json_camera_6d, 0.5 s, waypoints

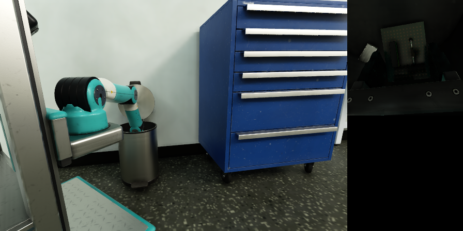R -180 319 1081, 14 97 21, 51 -25 82, 69. Camera 636, -3 -97 -22
{"arm": {"position": [-0.180, 0.319, 1.081], "rotation": [-0.847, 0.004, 0.531, 0.513, -0.253, 0.820], "gripper": 0.069}}

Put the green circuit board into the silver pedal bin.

{"arm": {"position": [-0.181, 0.298, 1.076], "rotation": [-0.847, 0.004, 0.532, 0.513, -0.253, 0.820], "gripper": 0.094}}
